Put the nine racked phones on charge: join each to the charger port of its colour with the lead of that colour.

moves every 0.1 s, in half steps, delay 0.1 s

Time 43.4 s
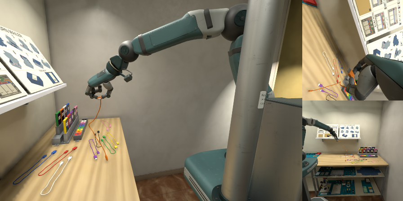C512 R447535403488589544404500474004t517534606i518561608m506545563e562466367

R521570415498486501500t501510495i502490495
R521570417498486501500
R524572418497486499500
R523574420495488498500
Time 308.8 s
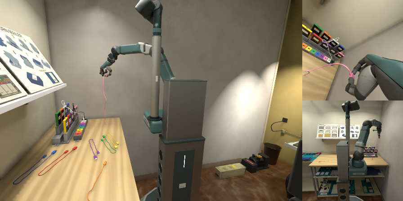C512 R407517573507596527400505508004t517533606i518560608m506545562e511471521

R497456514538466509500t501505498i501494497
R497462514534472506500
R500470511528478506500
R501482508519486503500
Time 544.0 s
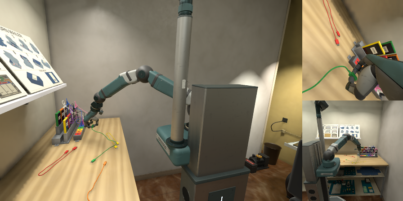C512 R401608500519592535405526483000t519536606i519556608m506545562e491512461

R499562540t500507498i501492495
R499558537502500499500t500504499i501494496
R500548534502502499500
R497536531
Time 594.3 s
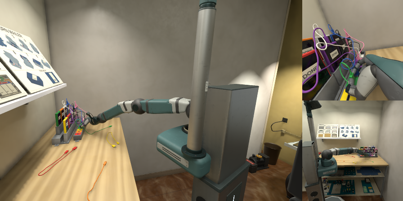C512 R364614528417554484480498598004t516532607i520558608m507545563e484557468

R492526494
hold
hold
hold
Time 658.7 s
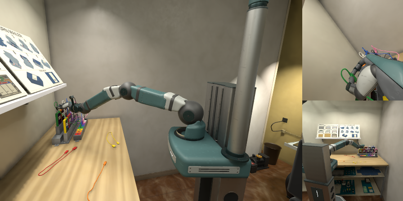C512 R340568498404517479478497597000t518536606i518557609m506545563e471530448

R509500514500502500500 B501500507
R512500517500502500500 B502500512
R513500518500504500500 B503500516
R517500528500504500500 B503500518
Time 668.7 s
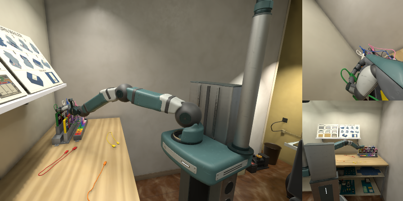C512 R339573498403516483482498598000t518536606i518557609m506545563e467532443

hold
R500508500
R498508502
hold
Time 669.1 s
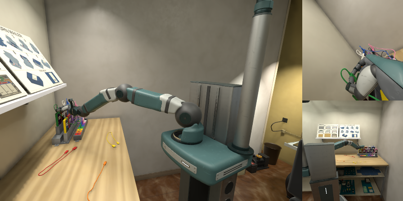C512 R339573498403516483482498598000t518536606i518557609m506545563e467532443

R498506500
hold
hold
hold
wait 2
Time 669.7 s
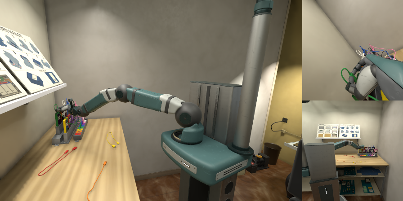C512 R339573498403516483482498598000t518535606i518557609m506545563e467532443

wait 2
R500510498t500510495i502490494
R500512498t501515492i503485490
R498514498498500500500t501515492i503484490
R498516498
R500514498
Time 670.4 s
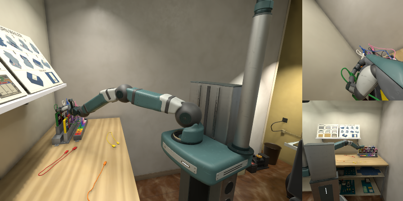C512 R339573498403515482482498598000t519537605i520557608m506545563e467533442

R502514500
R500514502
R498512504
R496512502
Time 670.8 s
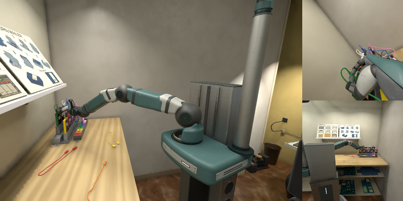C512 R339573498403515483482498598000t519537605i520557608m506545563e467533443

R496512498
hold
R500512500
hold
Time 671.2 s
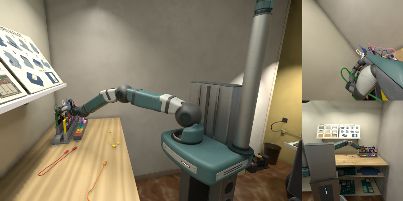C512 R338573498403515482482498598000t519537605i520557608m506545563e467533442

hold
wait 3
R500514500t500512494i501486491m500501499
R500516500t500511495i501487492
Rt500510495i501488493
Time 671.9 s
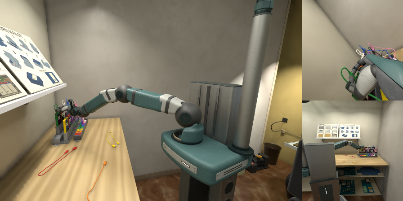C512 R339573498403515482482498598000t519537605i521557608m506545563e467533443

R500514500t500509496i500489494
Rt499509496
R498512504t499509496i497490494
R496512502
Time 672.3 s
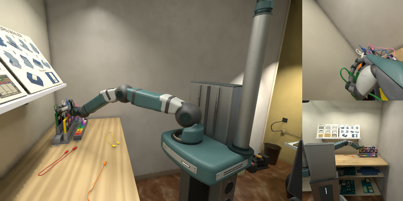C512 R339574498403515482482498598000t520536605i523557609m506545562e467533443

R496512500t499508496i498490494
hold
hold
Rt499508497
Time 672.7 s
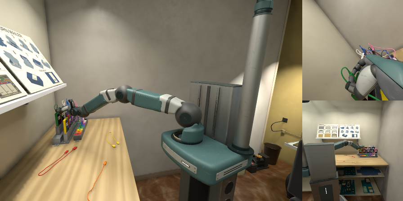C512 R339573498403515483482498598000t520536605i518557608m506545562e467533443

R500514498i502490495
hold
hold
hold
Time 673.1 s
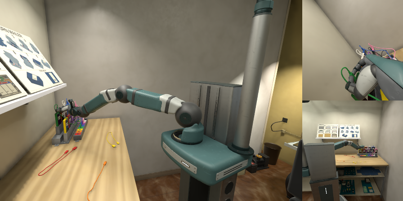C512 R339573498403515483482498598000t520536605i519557609m506545562e467533443

R498514498504500498500
R498516498508500498500
R500516498510498497500
R500516498508500496500
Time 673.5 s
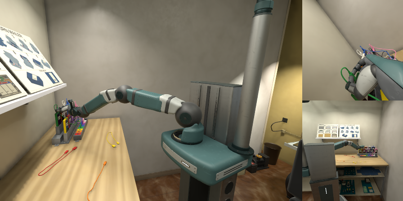C512 R339574498403516483482495598000t520536605i519557609m506545562e466534443

R500516498504500498500
hold
R498516500500500498500
hold
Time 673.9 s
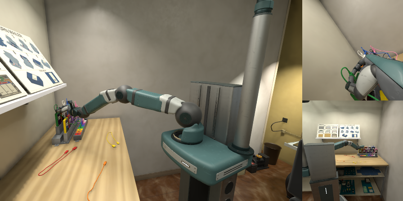C512 R339574498403517483481491598000t520536605i519557609m506545562e466534443

hold
R496516498
R498516498
hold
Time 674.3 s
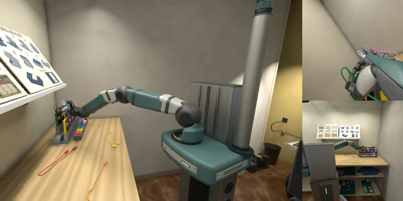C512 R339574498403518483481490598000t520536605i519557609m506545562e466534443

hold
hold
R498514500
hold
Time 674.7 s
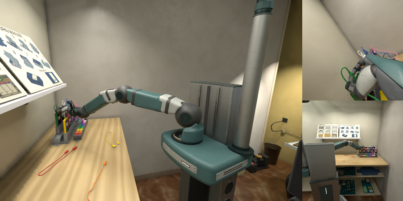C512 R339574498403518483481490598000t520536605i519557609m506545562e466534443

hold
R498516500496500500500
R498518500492500502500
R500518500494500502500
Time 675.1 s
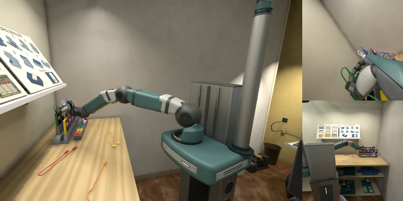C512 R339574498403517483481491598000t520536605i519557609m506545562e466534443

hold
hold
R498518502
R496518500
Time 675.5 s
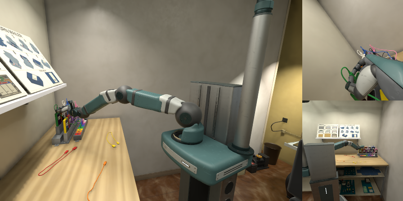C512 R339574498403516483482493598000t520536605i519557609m506545562e466534443

hold
hold
hold
hold
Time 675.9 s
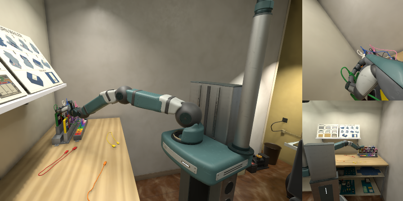C512 R338574498403516483482493598000t520536605i519557609m506545562e466535443

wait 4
R498520498t499512494i502487492
R498522498500500498500i502486491
R498524500t499512494
R496522502502500498500i499486491
R496522502
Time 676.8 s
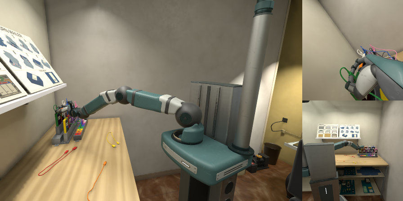C512 R338575498403516483481493598000t521537605i523557608m506545562e466535443

hold
R498524498498500498500
hold
hold
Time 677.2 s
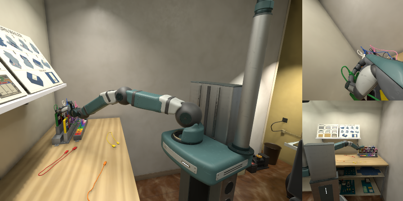C512 R338575498403516483481491598000t521537605i518557608m506545562e466536443

R498524498t499514493i504484490
R498528498500500496500t499517490i504482487
R496530498i504481487
R496530498t499517490
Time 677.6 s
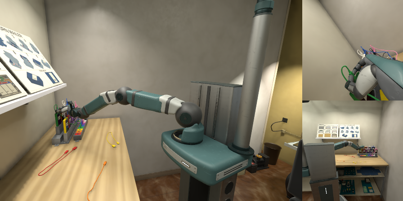C512 R338575498403517483481491598000t522538604i518558608m506545562e466536443

R496532498500500498500
R496534498502500496500
hold
hold
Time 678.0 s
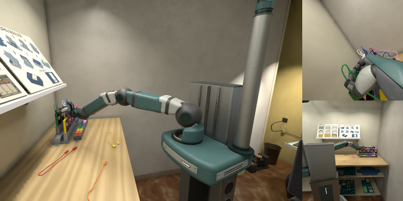C512 R338576498403518483481489598000t524539604i519558608m506545562e466537443

hold
R496532498t497517490i504479485
R494534498500500496500t497518490
R494534496502500496500
R494534496502500496500
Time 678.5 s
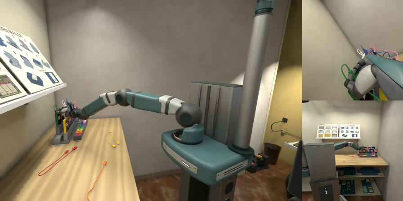C512 R338576498403519483481489598000t525539604i519558608m506545562e466538443

hold
R494534498
hold
hold
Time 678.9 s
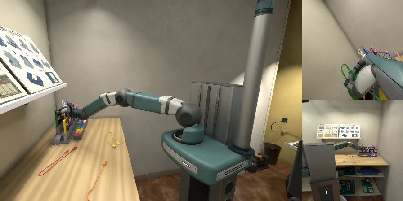C512 R338577498403520483481487597000t525539604i519558608m506545562e466539443

R496520498
R498510498
R498502498
R498496498t498517490
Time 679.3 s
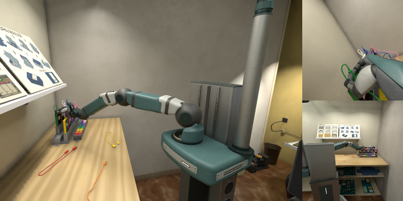C512 R338576498404521483481487597000t524539604i519558608m506545562e466536443

R498496500500500500500t498512493i503484489m500499503
Rt496501499i501495496m500499506
Rt495494502i500503499m500498509
Rt495493503i499505499m500500506
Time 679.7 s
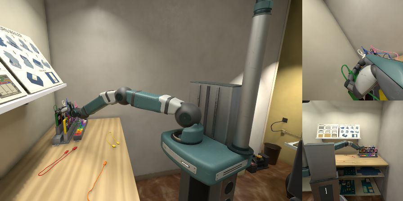C512 R338576498404521483481488597000t523537605i519558608m506544566e466536443

R500500498t494494502i499505499m500501504
Rt495495502m500500502
Ri500501500m500500502
R502504500t496493500i499503500
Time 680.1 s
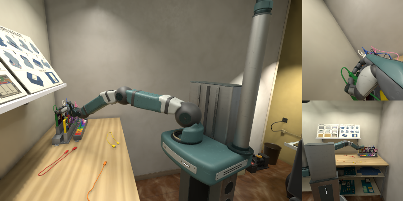C512 R338575498404520483481488597008t518531607i518563607m506544572e466535443

R518496505500502500500t497493500i500503500m500500502
R537488510500504500500
R551480513500504500500
R557474513500506500500t501500499
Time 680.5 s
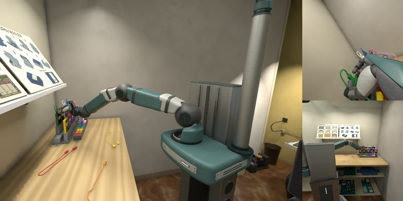C512 R343573500403521485482488598015t515525607i518566607m506544574e469526443

R567478518500506500500t502503499
R577484522500508500500
R585488523500508500500
R591490523500510500500
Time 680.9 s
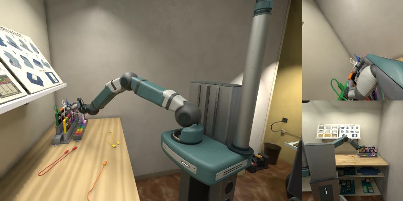C512 R356570503403520489487488598014t517526606i518566607m506544574e474515444

R593492521500510500500
R593492521500510500500
R591492517500510500500
R587492513500510500500
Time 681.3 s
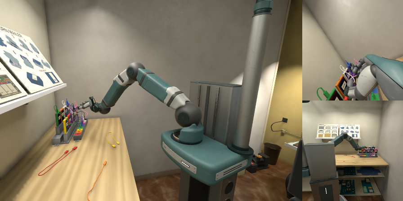C512 R379567509402520498495488599013t517527606i518566607m506544574e484500446

R574494510500508500500
R554496507500506500500
R528498504
hold
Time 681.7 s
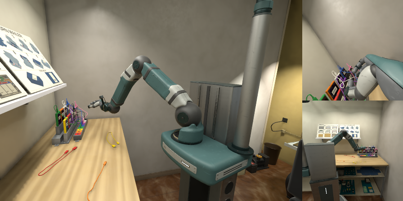C512 R393566511402520503500488599013t517527606i518566607m506544574e489495446

hold
hold
hold
B496500500
B485500500
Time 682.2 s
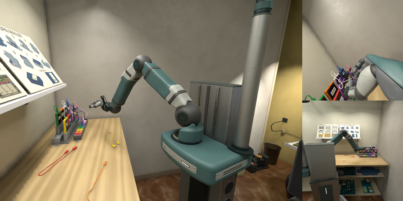C512 R393566511402520503500488599013t517527606i518566607m506544574e490495446

B473500500
R506498504500500500500 B469500499
B478500499
B492500499
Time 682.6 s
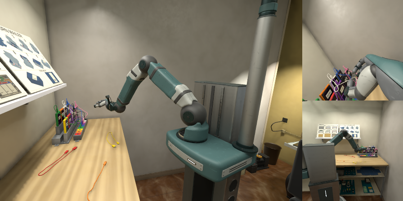C512 R402566516402520503501488599013t517527606i518566607m506544574e498495450

B500500495
B502500489
B501500482
B500500476
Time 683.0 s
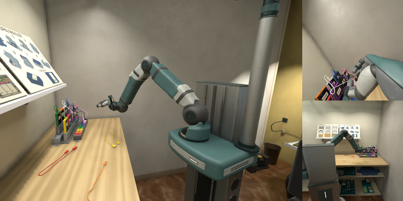C512 R405566519402521505502488599013t517527606i518566607m506544574e500495452

R500500500 B499500470
B500500464
B500500459
R500500500 B500500454
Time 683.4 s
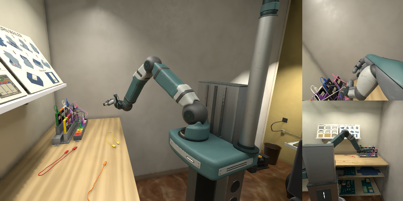C512 R416566535403521515512488598013t517527606i518566607m506544574e505495460

B500500449
B500500443
B500500439
B500500435
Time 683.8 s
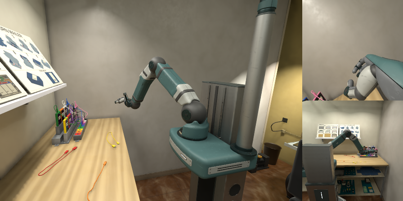C512 R434566554406521528526488596013t517527606i518566607m506544574e510495466

R502500501 B500500431
B500500427
R503500501500500500500 B500500424
B500500421
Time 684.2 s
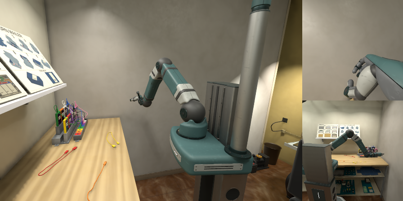C512 R470566581415521549547488587013t517527606i518566607m506544574e525495479

B500500419
B500500417
B500500415
B500500414
